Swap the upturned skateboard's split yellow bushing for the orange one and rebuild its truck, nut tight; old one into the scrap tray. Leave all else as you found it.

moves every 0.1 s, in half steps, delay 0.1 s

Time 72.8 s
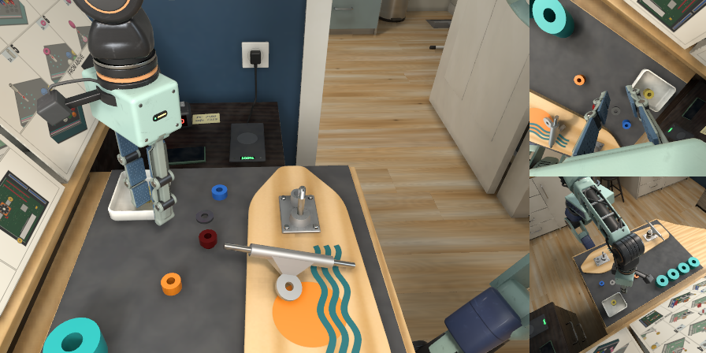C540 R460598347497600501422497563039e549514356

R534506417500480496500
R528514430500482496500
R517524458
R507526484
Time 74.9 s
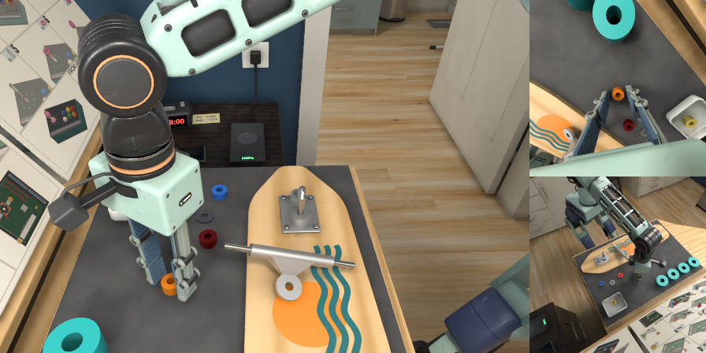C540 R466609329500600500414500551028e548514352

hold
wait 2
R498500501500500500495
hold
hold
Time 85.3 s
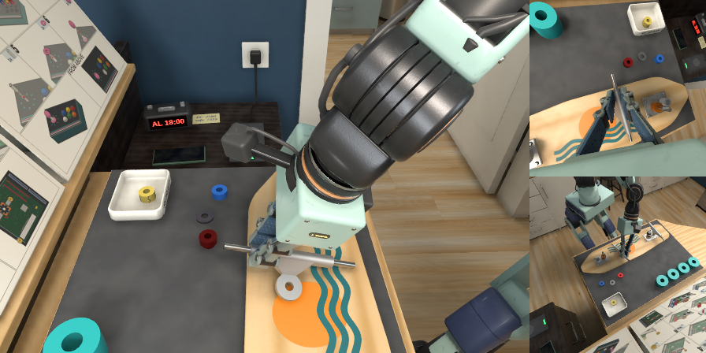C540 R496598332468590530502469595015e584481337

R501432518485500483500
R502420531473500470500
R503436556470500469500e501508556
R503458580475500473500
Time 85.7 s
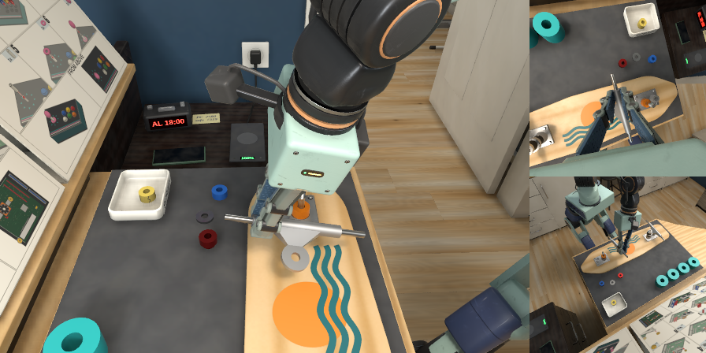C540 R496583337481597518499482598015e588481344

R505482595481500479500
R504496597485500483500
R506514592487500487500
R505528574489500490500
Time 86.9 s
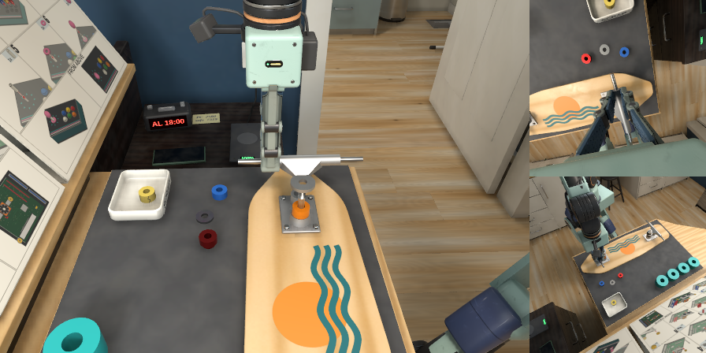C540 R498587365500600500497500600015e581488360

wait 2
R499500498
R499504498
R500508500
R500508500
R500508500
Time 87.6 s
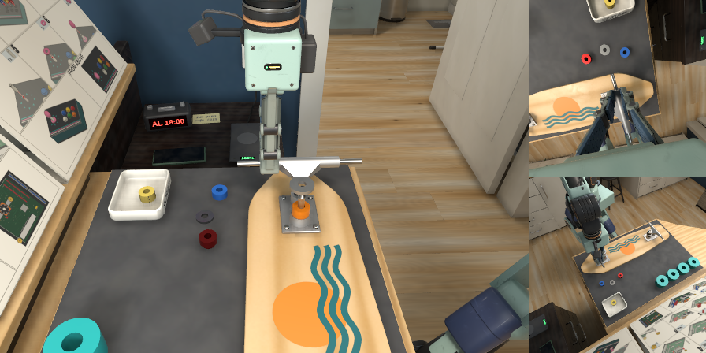C540 R498588365500600500497500600015e581489361

R500510500
R500510500
R500510500
R500510500
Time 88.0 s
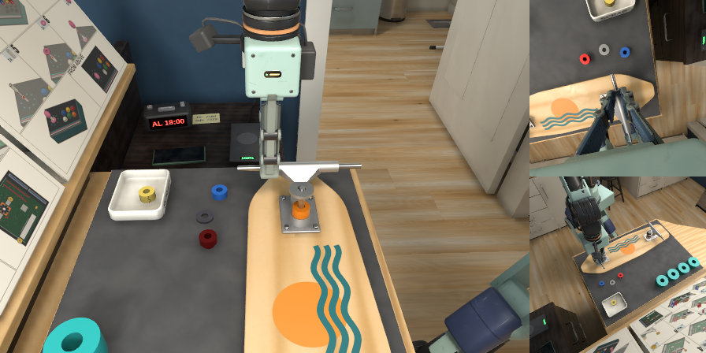C540 R498590365500600500497500600015e580489361

R500510500e499504510
R500508500
R500508500
R500508500
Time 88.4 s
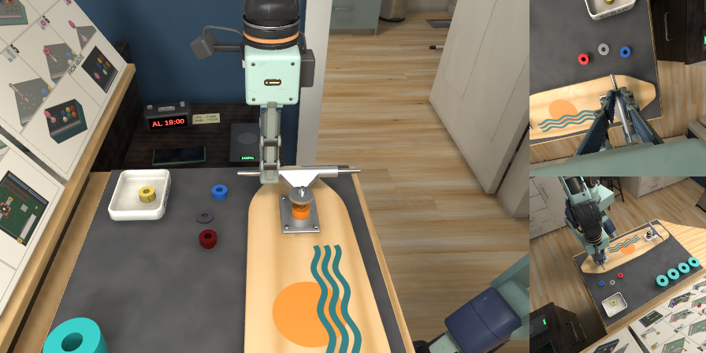C540 R498593365500600500497500600015e580490362

R500510500
R500510500
R500508500
R500508500
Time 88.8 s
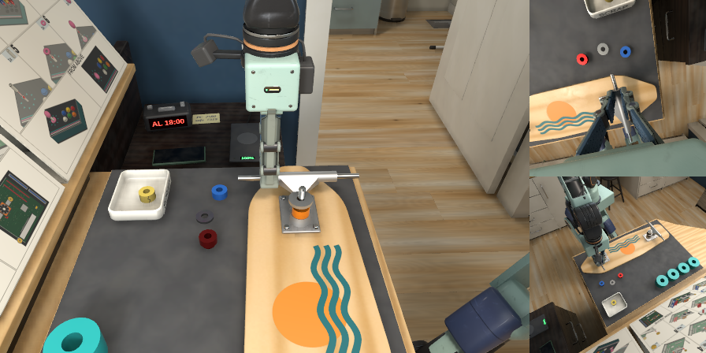C540 R498595365500600500497500600015e579491363

R500510500
R500510500
hold
hold
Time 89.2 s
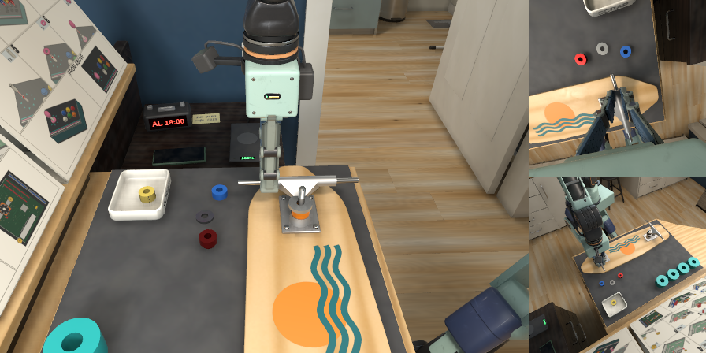C540 R498597365500600500497500600015e578491363

hold
R500500500500498500515
hold
R500500500500500500500
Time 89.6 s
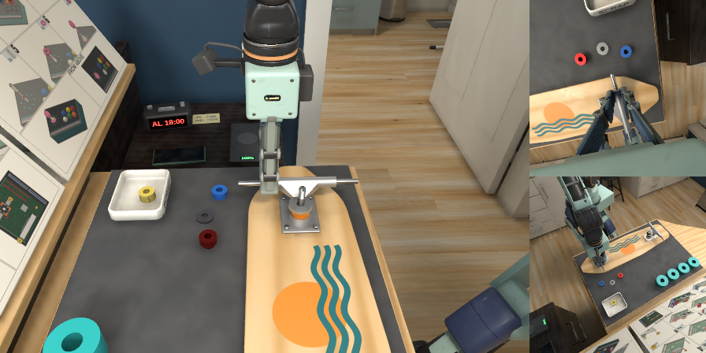C540 R498597365500600500496500600027e578491363

hold
R502494499
R502482499
R500468500
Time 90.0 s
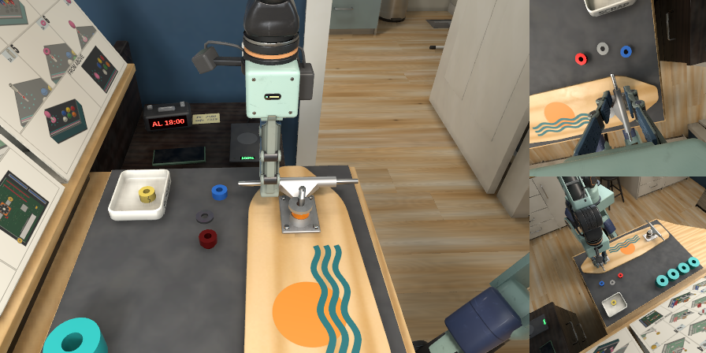C540 R498595364500600500496500600030e579491363

R500458500
R495456503500488500509
R484460507500468500500
R473474514500446500500
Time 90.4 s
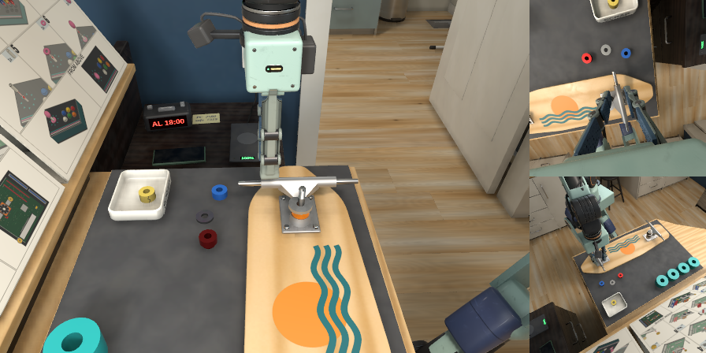C540 R497587365500600500489500599034e581489361

R465492516500428500500
R459502517500416500500e468540540
R457504518500412500500
R460506519500412500500
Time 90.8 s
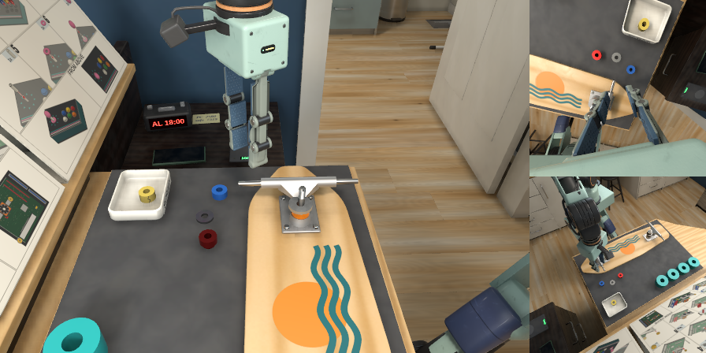C540 R488585369500600500432501573039e574497369

R464508517501412502500
R465516516501416502500
R467526515501424502500
R474546511501448502500e474540523
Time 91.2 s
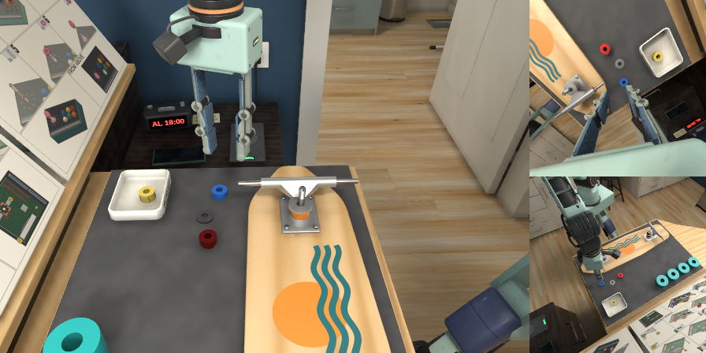C540 R482588372500600500403500526039e569504373

R481568507501476502500e478538522
R489568504
R497550502
R500528500
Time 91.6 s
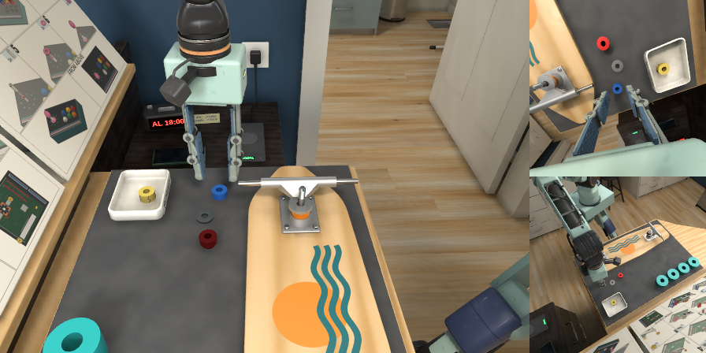C540 R478601374500600500400500509039e564512378

R500512500500500500500
R500502500
hold
hold
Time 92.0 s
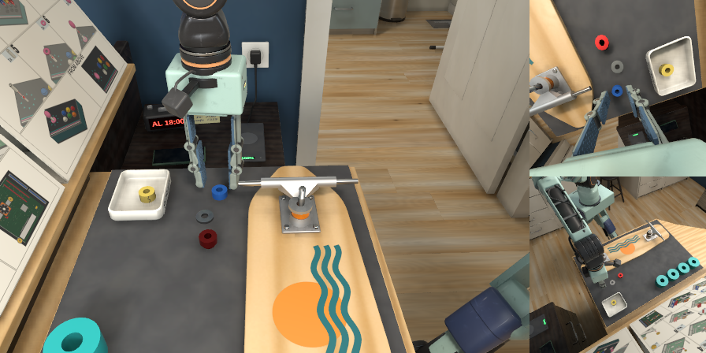C540 R478604374500600500400500509039e563513378

hold
R500508500
R500514500
R500518500
R503516501
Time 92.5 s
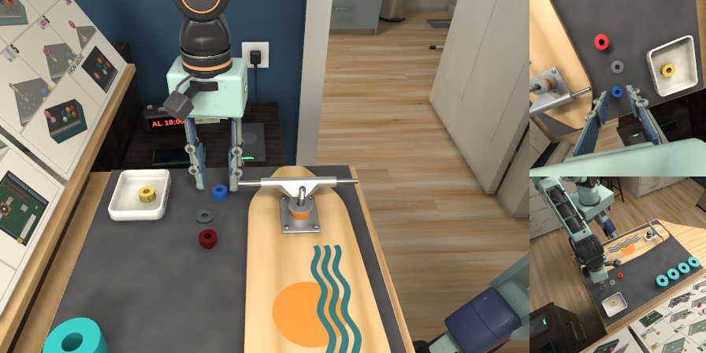C540 R478606374500600500400500509039e563514378

R503516501
R500514500
R500508500
hold
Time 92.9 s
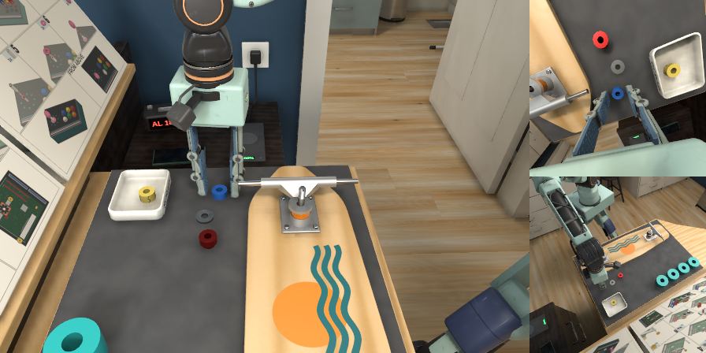C540 R478609374500600500400500509039e563514379

R500500500500500500481
hold
R500502500
hold
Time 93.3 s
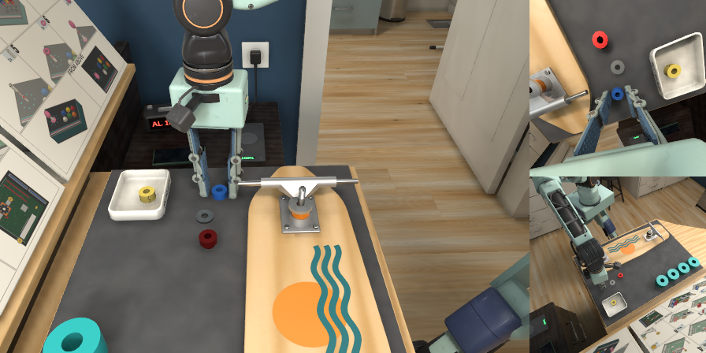C540 R478609374500600500400500509028e562514379

hold
hold
R500500500500500500495
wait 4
R500478500
R502452499
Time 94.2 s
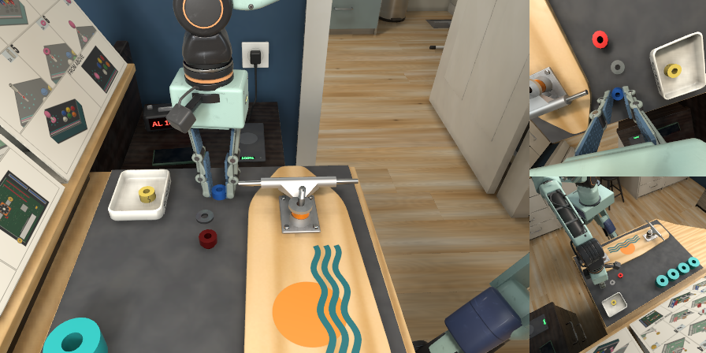C540 R478609374500600500400500509024e562514379

R503422498
R509408495
R533414481e539456488
R560436464
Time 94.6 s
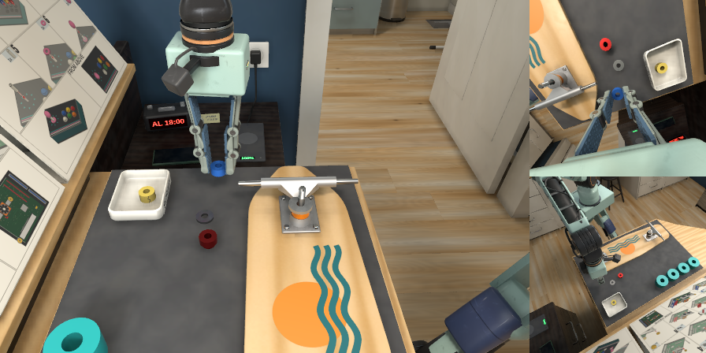C540 R479594373500600500400500509024e566508376

R581464456
R590486448
R592500447
R585504452
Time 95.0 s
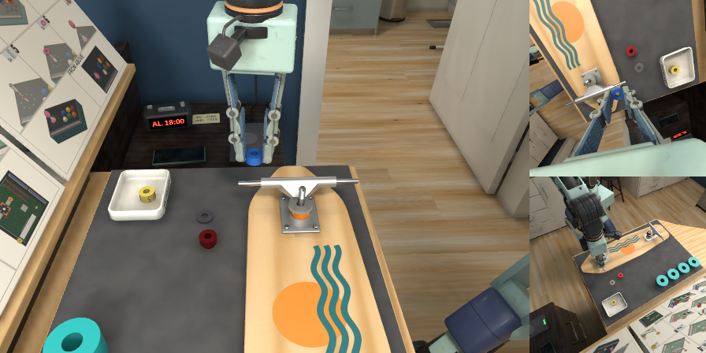C540 R498584362499600501400499509024e585491370

R559512467
R533520481
R512516493
hold
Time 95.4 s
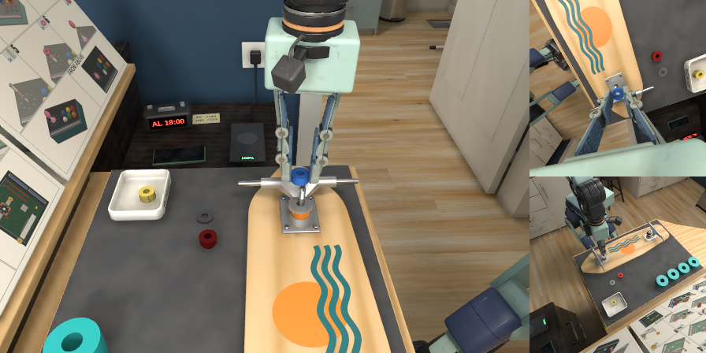C540 R509587356500600500400500509024e591487367

hold
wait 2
R500502500
R500504500
R500506500
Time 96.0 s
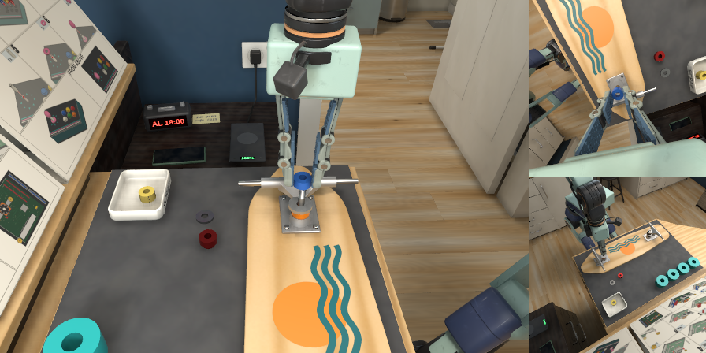C540 R509588356500600500400500509024e591487367

R501508502
R501512502
R500512500
R500512500
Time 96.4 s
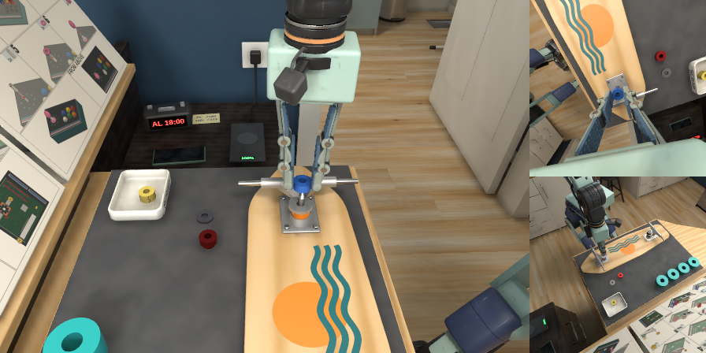C540 R509589356500600500400500509024e590488367

R500510500e498504508
R500510500e498506508
R500512500e497504507
R500512500
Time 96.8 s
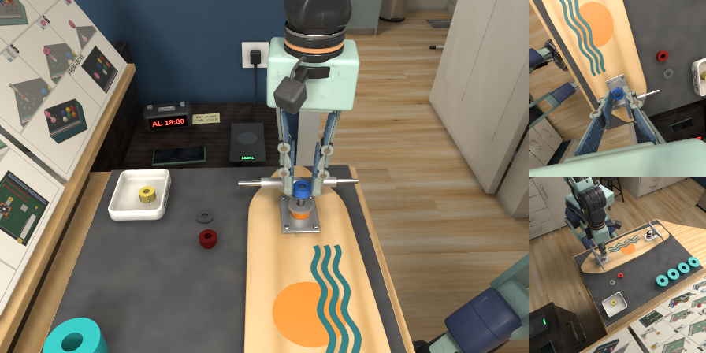C540 R509592356500600500400500509024e589489369

R500510500
R500510500
R500510500
R500512500
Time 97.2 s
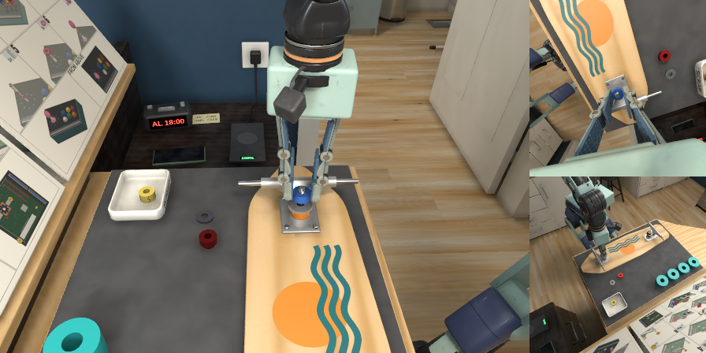C540 R509595356500600500400500509024e588489370

R500512500
R500508500
R500504500
hold
